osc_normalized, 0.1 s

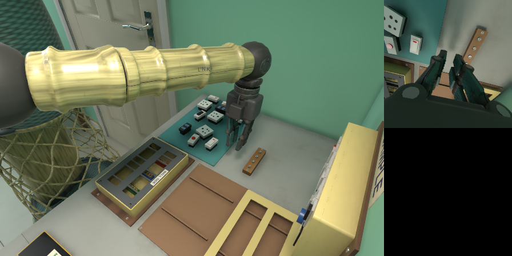R 843 16 861, -4 -12 -99, 97 -26 -1, 17. Camera 924 -485 1321, -31 70 -64, 93 37 -4

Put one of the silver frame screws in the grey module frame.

[0.108, 0.082, -0.003, 0.042, -0.012, -0.001, 0.69]
